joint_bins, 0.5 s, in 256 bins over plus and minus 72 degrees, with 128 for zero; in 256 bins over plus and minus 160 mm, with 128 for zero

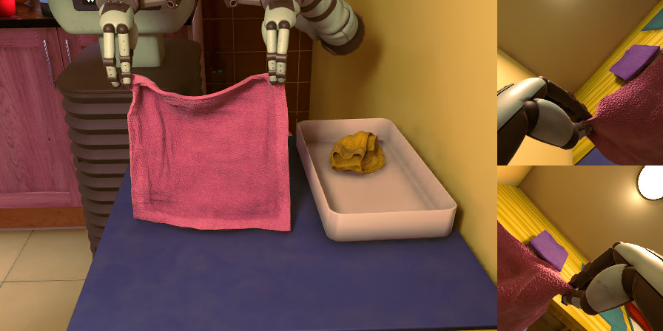R joints 114 21 -91 89 76 -94 131, 560 101 1044, 35 0 -94, 94 0 35, 0, tips 14 29 105, 18 41 105, 3 38 105. L joints 36 56 -5 118 65 -94 63, 558 314 1045, 35 0 -94, -94 0 -35, 0, tips 12 -37 102, 18 -47 105, 7 -44 104. Torso joints 237. Base. Camera 1234 259 1271, -88 2 -48, 2 100 -1

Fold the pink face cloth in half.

125 121 119 150 133 113 161 0 128 128 128 128 128 128 128 128 128 93 129 136 153 120 133 133 1 128 128 128 128 128 128 128 128 128 128 128 128 128
